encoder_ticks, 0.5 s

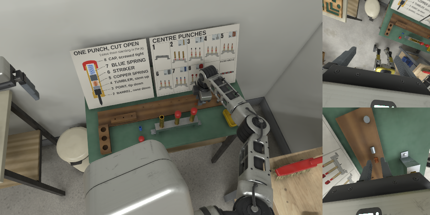R joints 67 37 -70 49 74 -82 -71, 565 -352 53, 0 3 -100, -98 17 1, 26. L joints 145 23 -129 49 -45 113 -161, 472 254 540, 0 0 -100, 0 -100 0, 110. Torso joints 466. Base. Camera 102 -10 1024, 44 -14 -89, -31 -95 0
2807,2471,1254,2604,2895,1118,1243,26,3694,2307,578,2610,1537,3338,211,110,466,0,0,2048

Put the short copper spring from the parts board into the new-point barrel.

2798,2462,1254,2588,2889,1134,1237,26,3694,2306,578,2609,1537,3339,211,110,466,0,0,2048
